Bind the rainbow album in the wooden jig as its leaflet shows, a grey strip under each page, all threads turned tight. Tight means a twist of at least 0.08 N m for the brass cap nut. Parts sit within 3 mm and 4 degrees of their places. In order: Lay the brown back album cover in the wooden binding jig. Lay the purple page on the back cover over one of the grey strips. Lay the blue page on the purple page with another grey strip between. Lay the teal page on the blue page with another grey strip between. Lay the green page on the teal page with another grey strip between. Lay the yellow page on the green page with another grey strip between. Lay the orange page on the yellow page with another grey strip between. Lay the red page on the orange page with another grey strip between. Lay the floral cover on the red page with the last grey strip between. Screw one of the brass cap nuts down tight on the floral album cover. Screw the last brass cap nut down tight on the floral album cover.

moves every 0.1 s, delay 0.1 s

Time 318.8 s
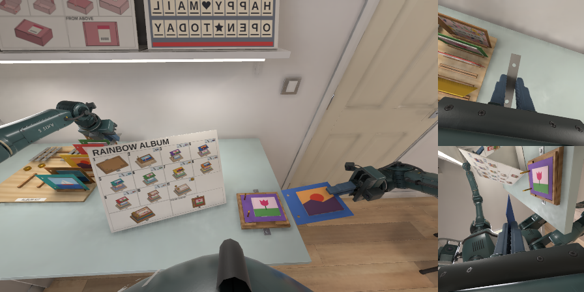C539 R582598315403521487521598500004e629546259 L378600389495587549599500510018e381547286 E504539

hold
hold
hold
R500507507e497508507 L505493494e495502495
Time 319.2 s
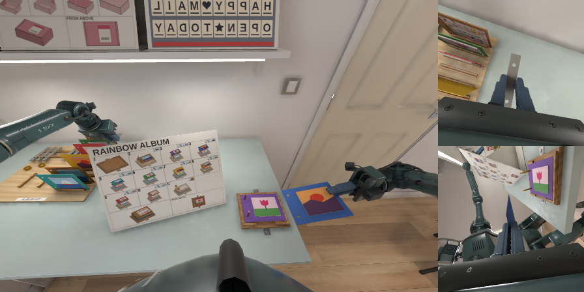C539 R582598315403521487521598500004e629546260 L378600389495587549599499510018e382547287 E504539

R499514516 L511486488e490497487
R498524526 L519475480e486491481
R499529533 L525466474
R498529529500499500500 L528463470499501500500
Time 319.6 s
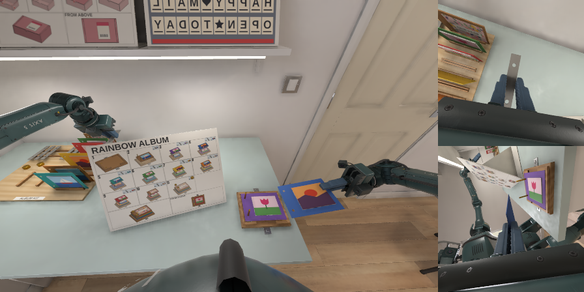C539 R582604323403520487521598500004e625549267 L384590383495586550599499510018e378543282 E504539

R498521522 L529463470
R499511512 L530462469
R500504505 L530462469
L530462469500501500500
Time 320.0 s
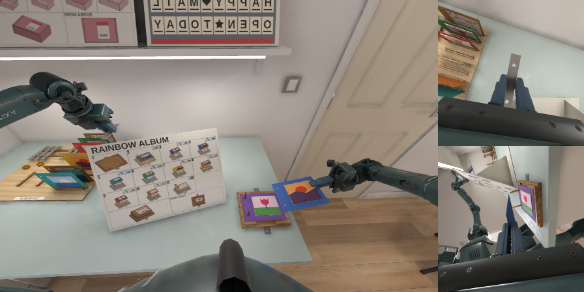C539 R582611331403520486521598501004e615559279 L398572368496587550600499509018e372538272 E504539

R500501500 L529462470
L529462470499501500500
L529462470
L530462470
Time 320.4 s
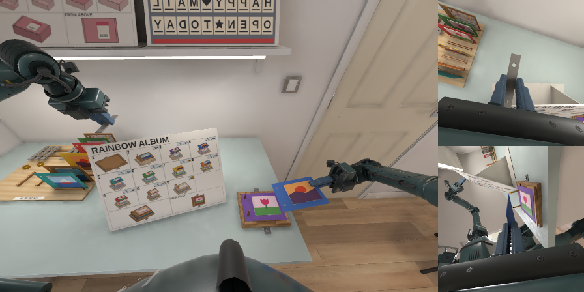C539 R582611331403521486521598501004e615559279 L411556355496587550600499508018e372535270 E504539

L530463470500501500500
L531467471
L532473473499501501500
L534485478e509486514
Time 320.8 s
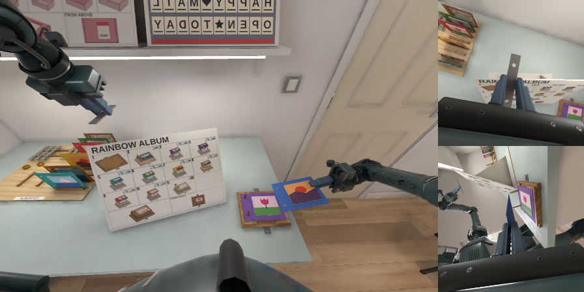C539 R582611331403521486521598501004e615559279 L424542343496586550600500508018e374530274 E504539

L537498482
L540513486
L542524490
L543531492500501500500
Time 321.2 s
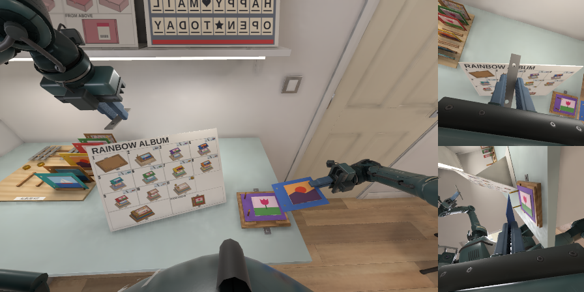C539 R582612331403521486521598501004e615559279 L441546336496587550600500507018e379528281 E504539

L544534493
L543535493
L543535493e526503529
L543535493e531504530
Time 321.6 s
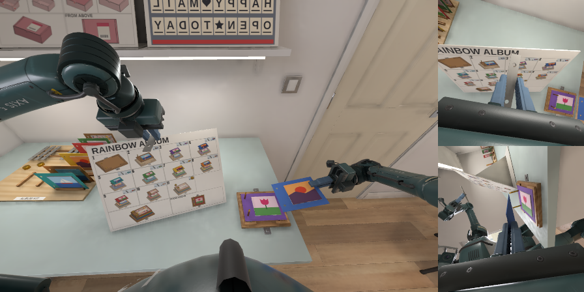C539 R582612331403521486521598501004e615559279 L459561333497587550600500506018e388529293 E504539

L544535493500501500500e535507531
L544535493e539510530
L544534493e541512528
L543534493e544515525
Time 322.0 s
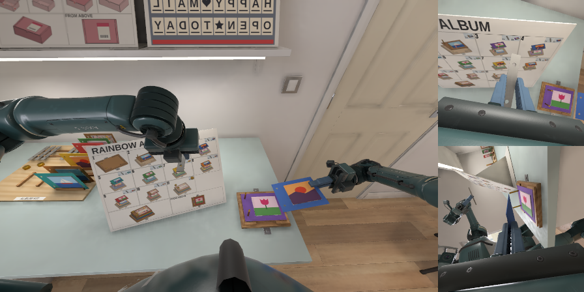C539 R582612331403521486521598501004e615559279 L476575331497587549600500506018e400532303 E504539

L543534493501501500500e543517522
L544535493e546518519
L544535493e547518515
L544534493
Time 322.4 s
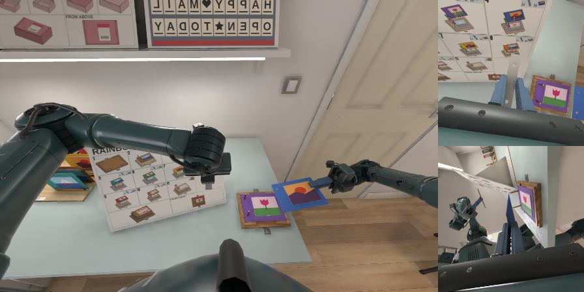C539 R582612331403521486521598501004e614559279 L497592327497587550600500505018e425541314 E504539

R500500500 L543534493500501499500
L542533493
L539533493
L533529495500501500500
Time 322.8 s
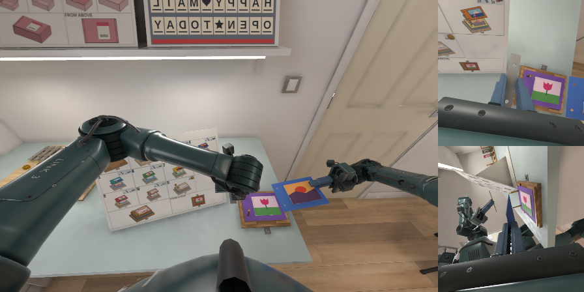C539 R582611331403521486521598501004e615559279 L515606324498587550600500504018e444549316 E504539

L525526496
L516521497
L509517498
L503513500
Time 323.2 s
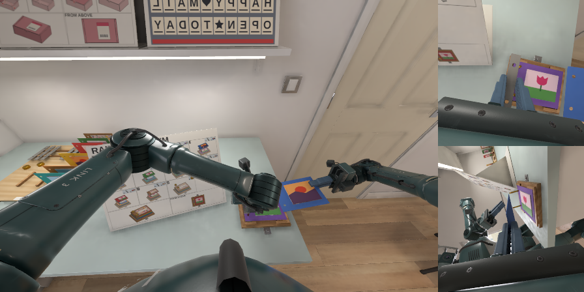C539 R582611331403521486521598501004e615559279 L523614323498587550600500504018e451554315 E504539

L501510500
L500506500
L500503500
hold
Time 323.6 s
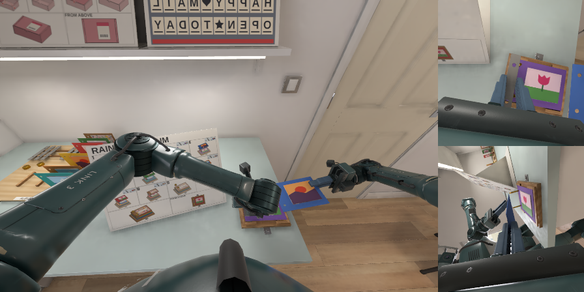C539 R582612331403521486521598501004e615559279 L523618323498587550600500503018e452557314 E504539

hold
hold
L502501501
L505502503
L508505505
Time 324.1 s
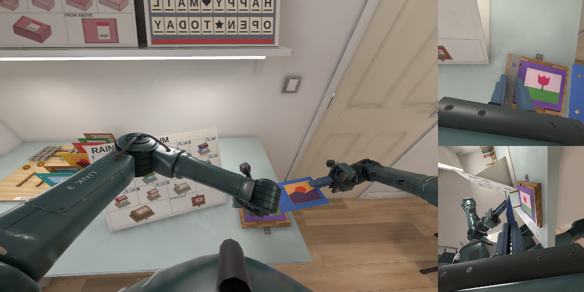C539 R582612331403521486521598501004e615559279 L524619324498587550600500504018e453557314 E504539

L509507505
L507508504
L503509501
L501513500
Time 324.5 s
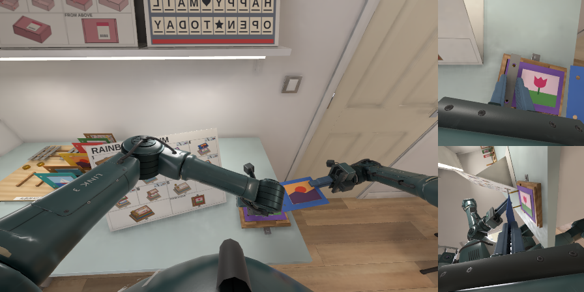C539 R582612331403521486521598501004e615559279 L527622325498587550600500503018e456559313 E504539

L500517500
L500518500
L500517500
L500511500
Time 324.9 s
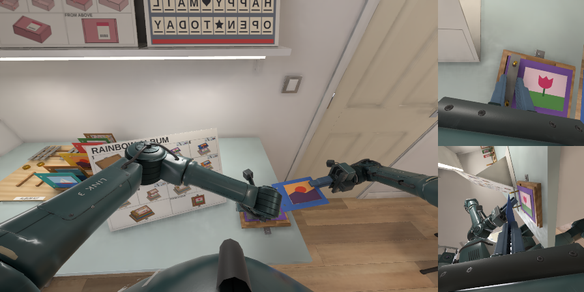C539 R582612331403521486521598501004e615559279 L527629325498587550600500504018e456563312 E504539

L500506499
hold
hold
hold
L500500500500500500510
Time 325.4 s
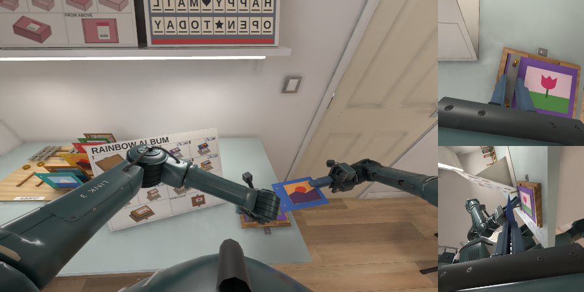C539 R582611331403521486521598501004e615559279 L527631325498587550600500503018e456564312 E504539

L500500500500500500506
hold
hold
L500496500
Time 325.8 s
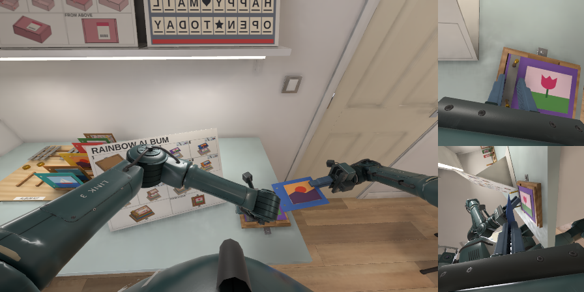C539 R582612331403521486521598501004e615559279 L527631325498587550600500503024e456564312 E504539

L500489500e500492502
R495500500 L499479499e499486504
R485501499500501500500 L499470495
R472503499 L497468487
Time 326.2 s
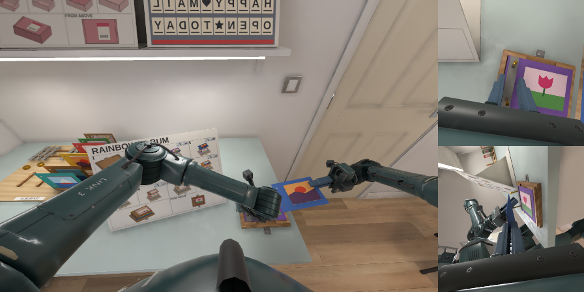C539 R580612331403521486521598501004e615558279 L527625325498587550600500503024e456559313 E504539

R459504498500501500500 L495471475
R457504498500501500500e503493497 L494478470
R464503498501502500500e502495500 L494484473
R477502499 L496491480
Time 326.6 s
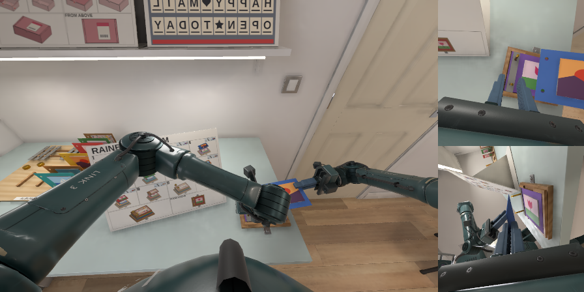C539 R566613330403521487521598500004e617557278 L525614316499587550600500503024e456556314 E504539

R489501500 L498496489
hold
L500500499
hold
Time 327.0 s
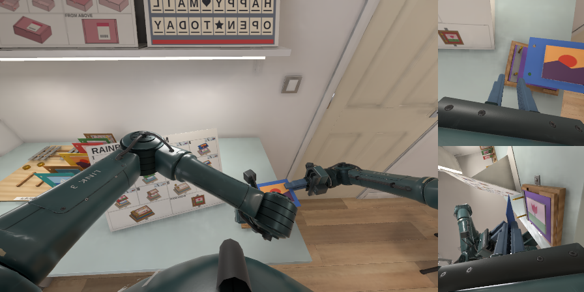C539 R560614330403521489521598501004e617556278 L524612310498587550600500504024e456555314 E504539

hold
R496501499
R492503499
R487505498
R484506498
R488507498
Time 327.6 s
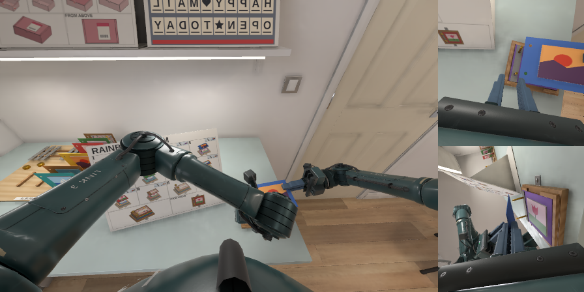C539 R555615330403521489521598501004e616557278 L524612310498587550600500504024e456555314 E504539

R494508499
R498511499
R499516500
R500517501
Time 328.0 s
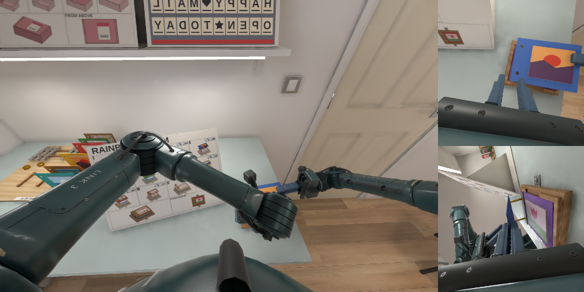C539 R553619329403520489520598501004e614560279 L524612310498587550600500504024e457555314 E504539

R500517500
R500512500
R500507500
hold
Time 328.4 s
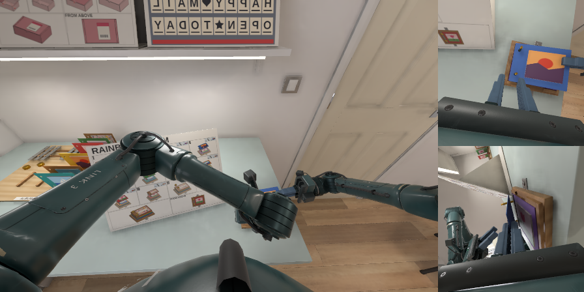C539 R553625329403521489521598501004e612563280 L524612310498587550600500504024e457555314 E504539

hold
hold
R500500500500500500530
hold
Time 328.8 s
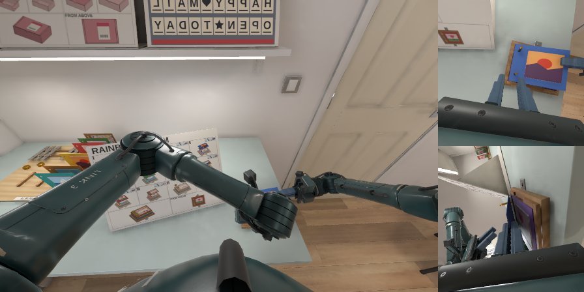C539 R553626329403521489521598501004e612563280 L524612310498587550600500504024e456555314 E504539

hold
hold
hold
hold
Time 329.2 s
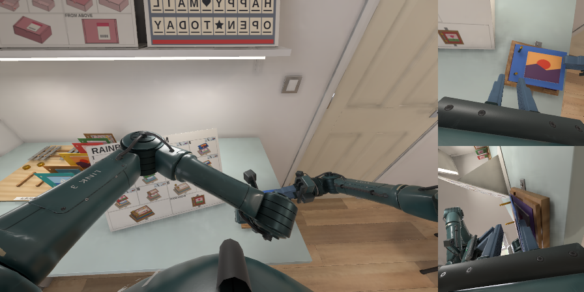C539 R553626329403521489521598501034e612564280 L524612310498587550600500504024e456555314 E504539

R503500500 L497498500500502501500
R507500501 L492494500499505501500
R513500502 L484489499498509502492
R519500502 L475483499496514504500
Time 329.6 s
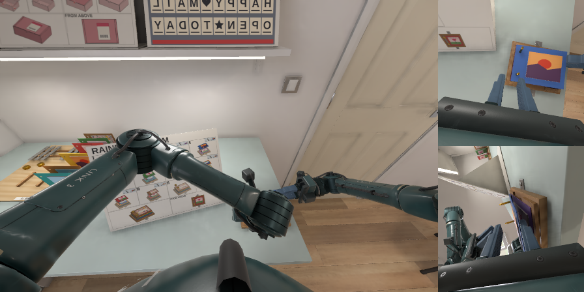C539 R556626330403521489521598501034e612564280 L520609310500587549600502496024e452553315 E504539

R522498502 L469479499495517505500
R521495502e500498502 L467478499495518505500
R515489502 L467478498495518506500
R507481501501499500500 L467479498494518506500
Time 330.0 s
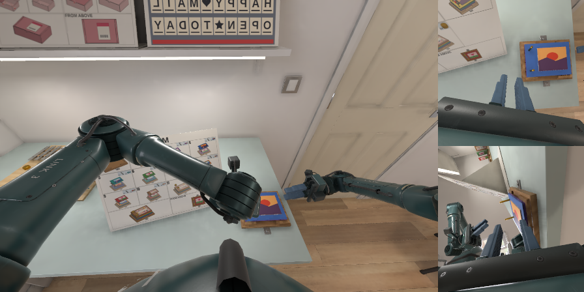C539 R564624330403521489521598501034e612564280 L508601309505590543596507474016e439547316 E504539

R497473499504498500500 L467479498494518505500
R487467497509497500500 L466479498494518505500
R479462495513495500487 L468479498495517505500
R473458494516494499500 L472481498495515505500e466482486
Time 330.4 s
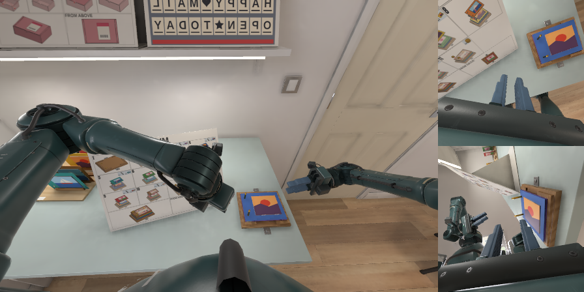C539 R560610329403522487520597513027e619554276 L493591308508594533583512446016e416538312 E504539

R469456493518494499500e511472489 L478486499496512504500e473486487
R468456493519493499500 L486491499498508502500e483493491
R468457493518493499500 L493496500499504501500e491499496
R468457493518493500500
